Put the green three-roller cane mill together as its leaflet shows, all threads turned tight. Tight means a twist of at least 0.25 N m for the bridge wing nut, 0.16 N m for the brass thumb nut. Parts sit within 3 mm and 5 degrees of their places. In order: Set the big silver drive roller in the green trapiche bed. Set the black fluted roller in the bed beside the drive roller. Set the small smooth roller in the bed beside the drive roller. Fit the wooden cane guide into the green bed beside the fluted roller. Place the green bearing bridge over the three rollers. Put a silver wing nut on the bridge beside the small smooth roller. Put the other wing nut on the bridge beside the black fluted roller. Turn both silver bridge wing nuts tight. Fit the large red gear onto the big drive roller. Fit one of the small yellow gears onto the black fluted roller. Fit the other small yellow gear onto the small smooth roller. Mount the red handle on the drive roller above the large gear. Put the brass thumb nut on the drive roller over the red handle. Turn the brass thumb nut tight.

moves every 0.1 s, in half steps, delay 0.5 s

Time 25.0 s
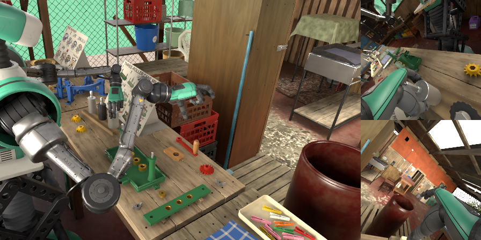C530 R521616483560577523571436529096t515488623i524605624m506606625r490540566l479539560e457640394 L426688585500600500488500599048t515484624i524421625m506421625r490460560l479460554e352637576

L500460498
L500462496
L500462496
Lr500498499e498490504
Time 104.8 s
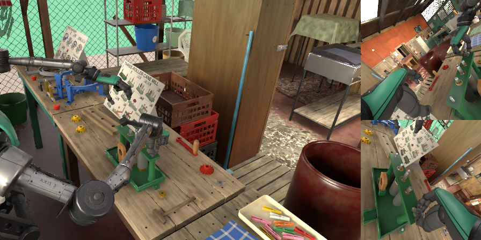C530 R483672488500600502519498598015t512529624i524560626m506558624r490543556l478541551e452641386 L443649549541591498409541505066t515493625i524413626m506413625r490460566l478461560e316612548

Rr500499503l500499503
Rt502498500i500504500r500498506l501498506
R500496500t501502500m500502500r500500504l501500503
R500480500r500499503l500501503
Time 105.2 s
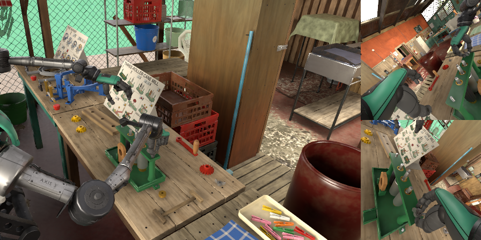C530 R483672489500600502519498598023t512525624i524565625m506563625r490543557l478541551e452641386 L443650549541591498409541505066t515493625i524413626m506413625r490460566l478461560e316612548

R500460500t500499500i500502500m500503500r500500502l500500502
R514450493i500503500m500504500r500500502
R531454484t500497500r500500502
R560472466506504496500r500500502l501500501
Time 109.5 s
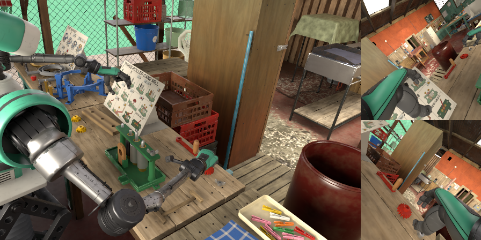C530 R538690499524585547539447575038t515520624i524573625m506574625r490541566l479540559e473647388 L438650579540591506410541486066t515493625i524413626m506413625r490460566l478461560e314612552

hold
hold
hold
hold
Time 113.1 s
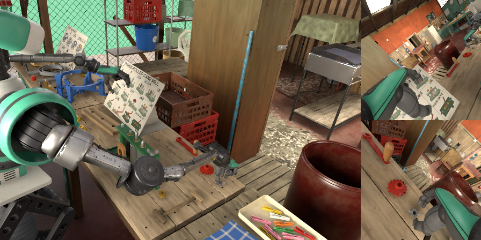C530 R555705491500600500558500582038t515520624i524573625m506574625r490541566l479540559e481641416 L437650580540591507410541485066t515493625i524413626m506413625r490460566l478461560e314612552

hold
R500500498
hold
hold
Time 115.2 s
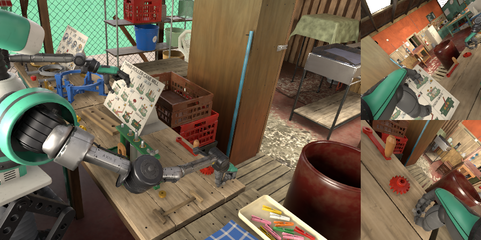C530 R555708491500600500557500582018t514528625i524562626m506561625r490541566l479540559e481642417 L437650580540591507410541485066t515493625i524413626m506413625r490460566l478461560e314612552

R498490502500498500500t501509498i499495499m499497499r500500497
R498472502t501508498m500497499r500500497l501501498
R487454511500494500500i498494498l501501498
R463444522500490500500r500500497l501501498
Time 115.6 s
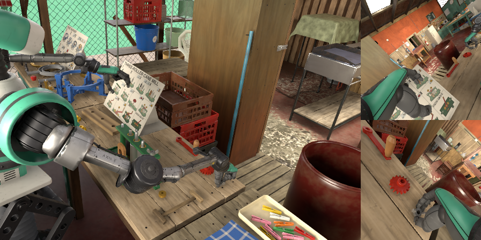C530 R555708491500600500557500582016t515530624i524561626m507560625r490541565l479540559e481642417 L437650580540591507410541485066t515493625i524413626m506413625r490460566l478461560e314612552

R440440536500486500500l500500498
R426440543500484500500t502509497r500501497l500500498
R417444547500484502500t502510497i499493498m500496498l500500498
R413448547500484502500t502512497r500501498l500501498e503494488
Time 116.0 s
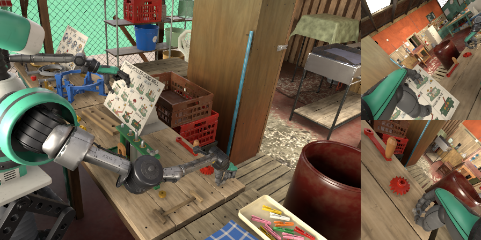C530 R555705492500600500557500582015t514531624i524561626m506560625r490541561l479540556e481641415 L437650580540591507410541485066t515493625i524413626m506413625r490460566l478461560e314612552

R409450548500486502500
R407452546500488502500r499501499
R404454544500488502500t502511497
R404456544500488500500
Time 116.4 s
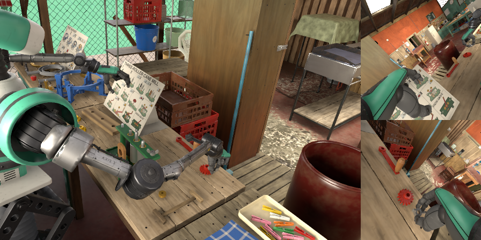C530 R540692500501600500547499588015t514531624i524561626m506560625r490541558l479541553e482641410 L437650580540591507410541485066t515493625i524413626m506413625r490460566l478461560e314612552

R404458544500488500500
R402462542500490502500
R400464540500490502500
R400464538500492500500
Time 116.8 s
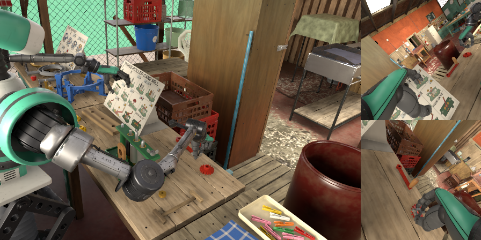C530 R524683509500600500539500592014t515531624i524561626m506560625r490542557l478541552e482641409 L437650580540591507410541485066t515493625i524413626m506413625r490460566l478461560e314612552

R400464538500492500500
R398468538e493500543
R396470536498496500500
R396472534
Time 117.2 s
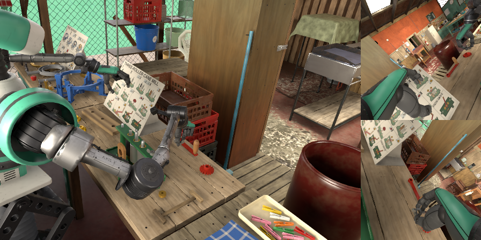C530 R502674519500600501531499595014t515531624i524561626m506560624r490542557l478542552e481642414 L437650580540591507410541485066t515493625i524413626m506413625r490460566l478461560e314612552

R396474532500498502500
R394476532
R396480530
R400484528t501509498m500497499r500501499l500500499
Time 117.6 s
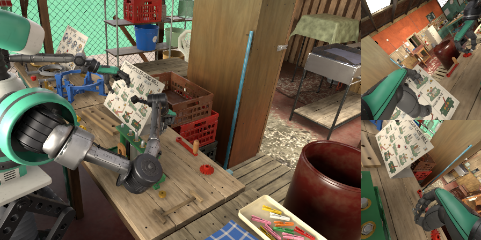C530 R483668526500600500528499596014t515531624i524561626m506560624r490542557l478542552e480642422 L437650580540591507410541485066t515493625i524413626m506413625r490460566l478461560e314612552

R415494521t501510497
R437504516t501507498i499494498m500498499
R464516508
R486526503500500500500
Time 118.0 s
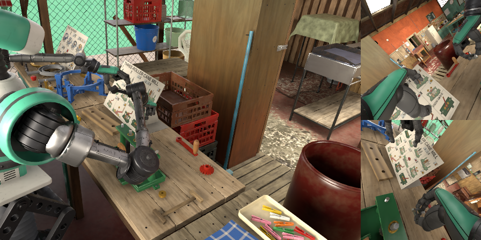C530 R462663534500600500527500596014t515531624i524561626m506560624r490542557l478542552e475644434 L437650580540591507410541485066t515493625i524413626m506413625r490460566l478461560e314612552

R498524500t501508498
R500512498
hold
hold
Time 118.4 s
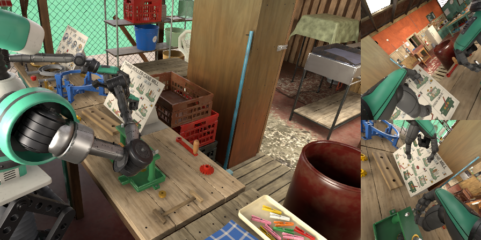C530 R446663538500600500527500596015t515531624i524561626m506560624r490543556l478542551e470646441 L437650580540591507410541485066t515493625i524413626m506413625r490460566l478461560e314612552

R500500500
hold
hold
hold
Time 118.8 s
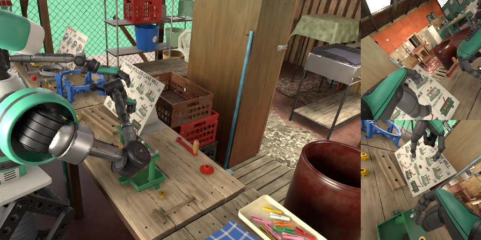C530 R445666538500600500527500596015t514530624i524561625m506560624r490543556l478542551e470647440 L437650580540591507410541485066t515493625i524413626m506413625r490460566l478461560e314612552

R498506494
R495512490502500500500
R498512492
R502508496
R500504500
R498504502
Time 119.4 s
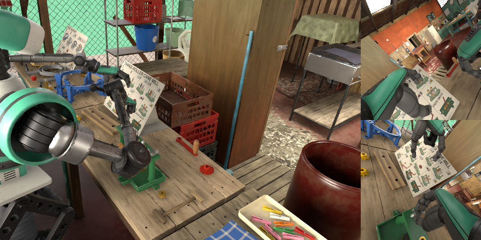C530 R445667538500600500527500596015t514530624i524561625m506560624r490543556l478542551e470647440 L437650580540591507410541485066t515493625i524413626m506413625r490460566l478461560e314612552

hold
R498502498
R498502498t503509498m500498500
R500504498
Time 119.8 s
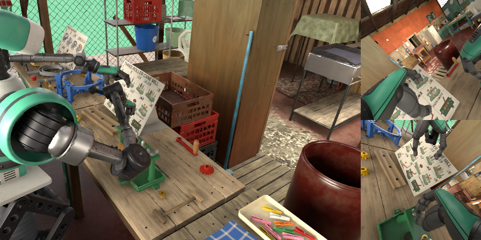C530 R445669537500600501527499596015t514530624i524561625m506560624r490543556l478542551e470648438 L437650580540591507410541485066t515493625i524413626m506413625r490460566l478461560e314612552

hold
hold
hold
hold
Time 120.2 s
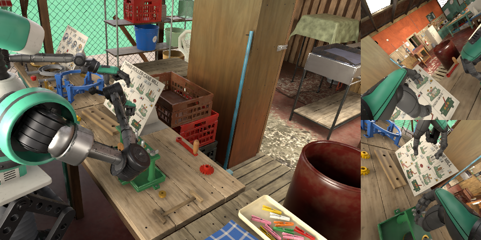C530 R445669537500600501527499596015t514530624i524561625m506560624r490543556l478542551e470649438 L437650580540591507410541485066t515493625i524413626m506413625r490460566l478461560e314612552

hold
R500504500
R502510500502508502500
R500510500502546500500
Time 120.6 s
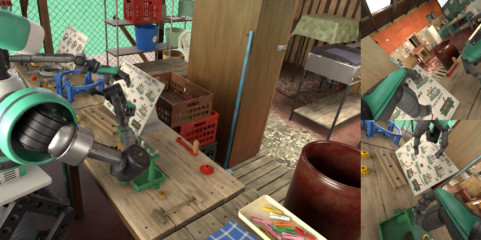C530 R445670537500600501527499596015t515531624i524561625m506560625r490543556l478542551e470649438 L437650580540591507410541485066t515493625i524413626m506413625r490460566l478461560e314612552

R498504500502588500500e461512544
R496500500502614498500t502509498m500497499
R496500500502612498500t502510497i498494498m499496498
R496500500500574498500t503512497i498493498
Rm500495498
R500498498
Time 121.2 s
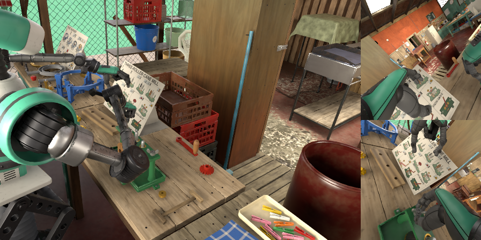C530 R445671537499600502554499584015t514531624i524561625m506560625r490543556l478542551e466651441 L437649580540591507410541485066t515493625i524413626m506413625r490460566l478461560e314612552

hold
hold
R498500500e484514499
Rt504509498i499493498e464528496
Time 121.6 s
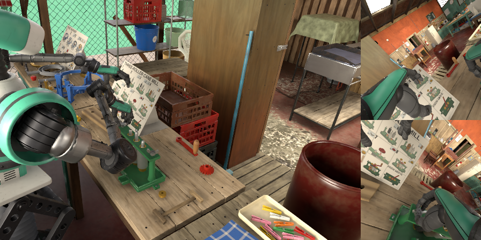C530 R445671537500600502589499545014t513531624i524561625m506561625r490543556l478542551e456652451 L437650580540591507410541485066t515493625i524413626m506413625r490460566l478461560e314612552

R498500500t504508498i499494498m499496498e452536495
Rt504509498m499495498e454530497
Rt503511497i498493498
hold
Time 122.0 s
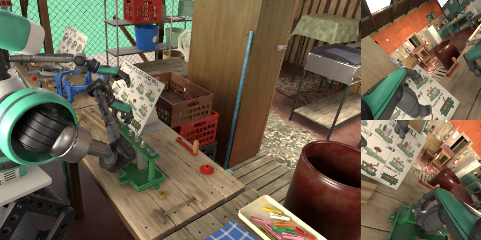C530 R445671537501600502589498545014t514531624i524561626m507560625r490543556l478542551e455653451 L437650580540591507410541485066t515493625i524413626m506413625r490460566l478461560e314612552

Rm500494497
hold
hold
Rt502507498i499495498m500496498
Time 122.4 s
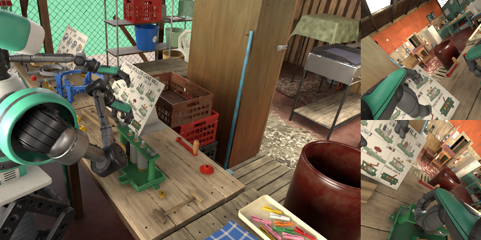C530 R445671537501600502590499545014t515532624i524561626m506561625r490543556l478542551e447658451 L437650580540591507410541485066t515493625i524413626m506413625r490460566l478461560e314612552

Rt501502500i500499500m500499500
Rt500499500i500501500m500501500
Rt500498500i500502500m500502500
Rt500498500i500502500m500502500
Rt500497500i500502500m500502500
Rt500494500i500507500m500507500r500499502l500499501
R500500498t501494500m500509500r501497503l501497503
Rm500507500r500498506l501498505
Rm500502500r500499504
Rr500500503
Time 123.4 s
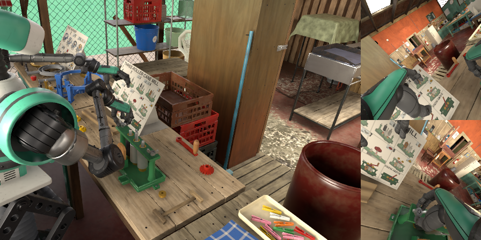C530 R445671537501600502589498545019t514529624i524564626m506563625r490543556l478542551e447658451 L437650580540591507410541485066t515493625i524413626m506413625r490460566l478461560e314612552

Rr500501504l500501503
R500494500
R500476500m501500500r500500502l500500503
R504458500504496500500t500497500i500503500m501504500r500500502
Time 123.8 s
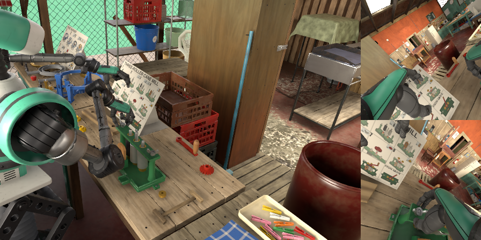C530 R445671537501600502589498545032t515523624i524570626m506571625r490540560l479539554e447658451 L437650580540591507410541485066t515493625i524413626m506413625r490460566l478461560e314612552

R516446495514486497500t500495500i500505500m500505500r500499501
R533442486526474494500m500504500
R559446474535462490500e575510413
R578454463539452486500t500499500e589508378 L502500492t500496500i500502500m500504500
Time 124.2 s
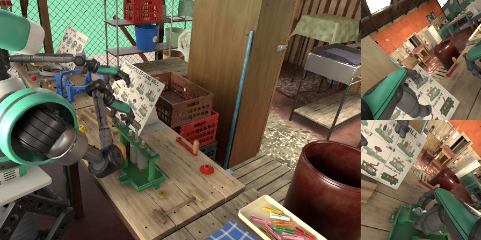C530 R445671537501600502590498545032t515523624i524570626m506571625r490541564l478540558e447658451 L437650580540591507410541485066t515493625i524413626m506413625r490460566l478461560e314612552

R587460453533448482500e586498359 L506500470t500491500i500508500m500510500
R589468443525448480500e573484353 L511504445t500489500i500510500m500511500
R586476435513450481500e565464354 L515510419498494500500t500496500i500510500m500505500
R580486427503452486500e558446358 L518518399494490502500t500497500i500505500m500504500
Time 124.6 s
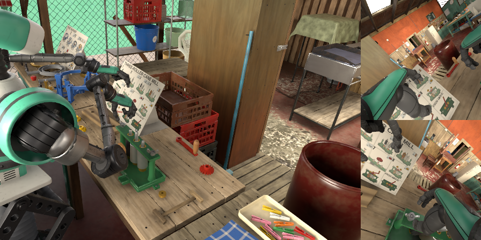C530 R451658535504598519580486558041t515519624i524575626m506575625r490540566l478539559e456658443 L437650580541591507410541485066t515493625i524413626m506413625r490460566l478461560e314612552

R571492418496454492500e548430365 L521518389492486502500t500500499m500501500
R563500408492458496500 L523518388492484502500t501488498i499506499m500507498r500500499l501500499
R550508403494468500500 L526514394490482505500t500498500i500501500m500501500r500500501l501500500
R536512406496480502500 L525510410488484507500
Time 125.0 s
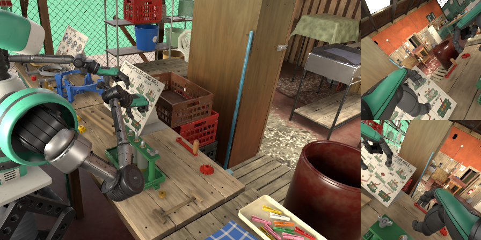C530 R467652526507593537556466576042t515518624i524575626m506575625r490540566l478539559e471655413 L438650573540591507410541485048t515485625i524421626m506422626r490460566l478461560e313612552

R522512427498490502500 L516506441492488504500r500500501
R511510449 L510504465496494502500i500499500
R506510462e497424450 L505502480498498502500
R504510464e495424458 L505502482498498502500
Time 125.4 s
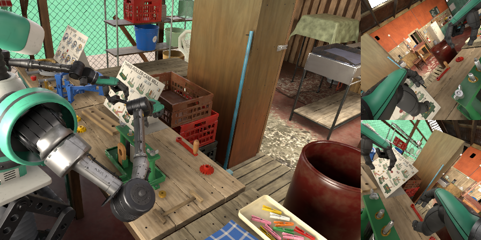C530 R479651508502593535527465590042t515518624i524575626m506575625r490540566l478539559e478640386 L441654550538592506411538474038t516479624i524427625m506427625r490460565l479461559e317618553

R500508466e486464465 L503502488
R498508466e474518473
R500504474
L500500500
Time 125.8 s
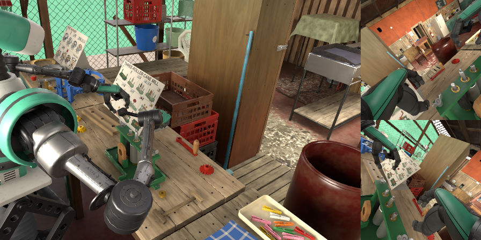C530 R483653494499594535521466592042t515518624i524575626m506575625r490540566l478539559e476623370 L444655538535594505413534466042t515482625i524425626m506425625r490460566l479461560e323621553

hold
hold
hold
hold
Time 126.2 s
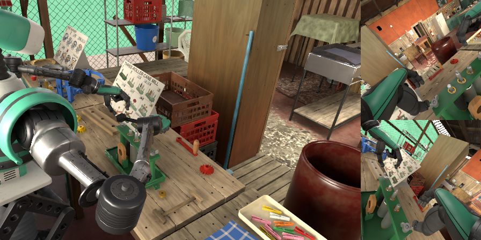C530 R483655487498594535522466592042t515518624i524575626m506575625r490540566l478539559e472622364 L445656536534594505413533465042t515482625i524425626m506425625r490460566l479461560e325621553

hold
Lt509495500i500492500m500497501
R500500500 Lt537477495i502473497m500484503r500501512l500501503
Lt552455480i502452488m500451497r497484541l498496523
